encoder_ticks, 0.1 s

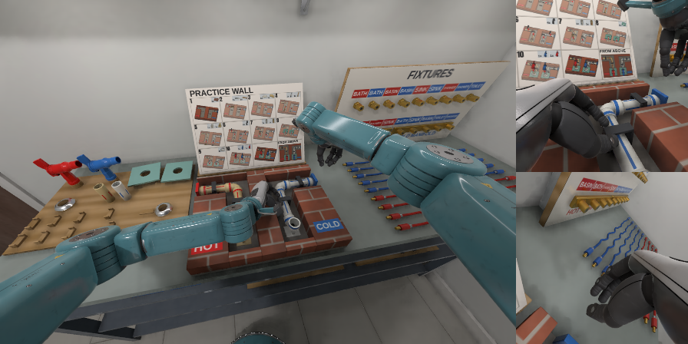R joints 89 15 -84 52 45 -102 107, 645 -251 98, -1 -3 -100, 28 -96 2, 11, tips 16 34 124, 24 60 125, 7 60 125. L joints 56 20 -79 107 -2 -62 118, 510 -68 55, 26 -66 -70, -96 -22 -15, 8, tips 16 -30 124, 16 -62 125, 7 -45 63. Torso joints 298. Base. Head 0 43. Camera 154 1 508, 73 0 -68, 0 -100 0
3061,2220,1096,2634,2559,893,3261,11,16,34,124,24,60,125,7,60,125,2691,2280,1144,3263,2022,1341,3390,8,16,-30,124,16,-62,125,7,-45,63,298,0,0,2048,2047,2538

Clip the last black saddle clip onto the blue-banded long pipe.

3061,2220,1097,2636,2559,891,3262,11,16,34,124,24,60,126,7,60,125,2778,2205,1132,3232,2160,1196,3298,13,16,-27,124,16,-65,125,7,-45,65,297,0,0,2048,2047,2538
